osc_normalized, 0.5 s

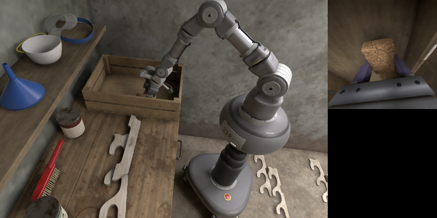R 389 -432 859, 34 -23 -91, 57 82 0, 61. Camera 789 323 1690, -39 -56 -73, -85 53 5

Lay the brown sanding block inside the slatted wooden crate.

[0.000, 0.006, -0.119, 0.013, -0.001, -0.030, -0.09]
